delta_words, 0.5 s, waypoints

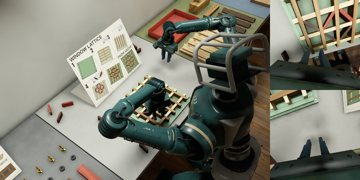R 164 1083 1230, 0 100 0, -75 0 67, 27. L 98 1081 817, 10 99 -1, 92 -9 39, 30. Base. Camera 1161, -1 74 67, 100 1 0

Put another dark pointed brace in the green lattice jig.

R right 0 tipaway 0 L left 79 down 18 near 136 tipnear 5 ccw 19 tipright 6 B500500500
